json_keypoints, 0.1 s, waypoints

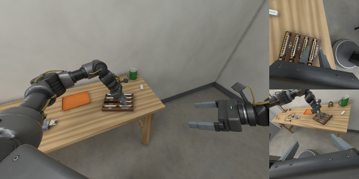R 446 -92 306, 9 83 -56, 97 -21 -15, 110. L 591 290 91, 17 -39 -90, -92 -39 0, 31. Camera 128 31 654, 69 28 -66, 37 -93 0
{"right": {"points": [435.0, -190.6, 372.7, 383.3, -78.0, 315.5, 508.9, -105.1, 296.3]}, "left": {"points": [570.2, 337.5, 199.2, 567.0, 280.4, 90.7, 614.2, 300.2, 90.9]}}

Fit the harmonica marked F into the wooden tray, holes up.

{"right": {"points": [434.7, -190.6, 372.9, 382.9, -77.9, 315.7, 508.6, -105.0, 296.5]}, "left": {"points": [573.0, 335.0, 186.3, 569.1, 278.3, 77.6, 616.4, 297.9, 77.7]}}
